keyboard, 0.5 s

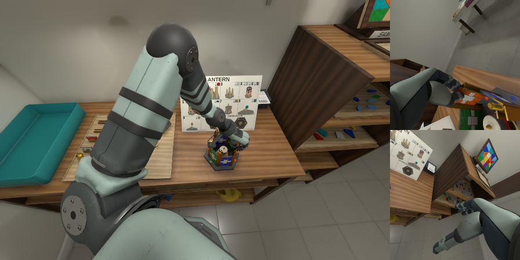R 402 262 81, 0 100 1, 55 -1 84, 81, tips 13 -10 103, 18 89 104, 3 90 105, -11 90 102. L 184 539 316, 15 98 9, -95 12 29, 0, tips 12 -32 104, 21 -44 105, 6 -46 106, -8 -36 47. Base. Head 33 53. Camera 684, 0 80 60, 100 0 0

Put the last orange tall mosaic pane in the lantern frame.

L> f43 x1
